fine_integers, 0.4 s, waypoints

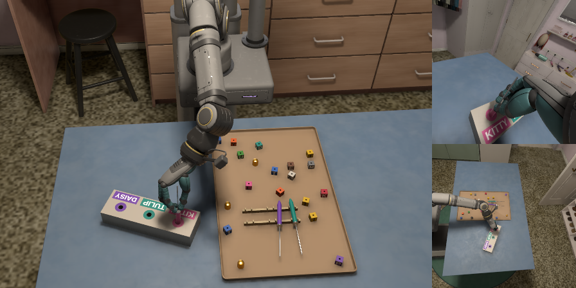R 650 -117 937, 35 5 -93, 17 -99 1, 1, tips 14 32 105, 20 47 105, 5 44 102. Base. Camera 1356 -87 1852, -70 6 -71, 8 100 0
65024,-11653,93744,-30580,-2637,-5656,90,1410,3190,10467,1961,4705,10549,512,4375,10186,0,0,0

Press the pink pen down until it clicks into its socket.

65167,-11491,94131,-30569,-2617,-5432,616,980,3111,10461,1957,4698,10549,507,5397,10888,1,-1,-2
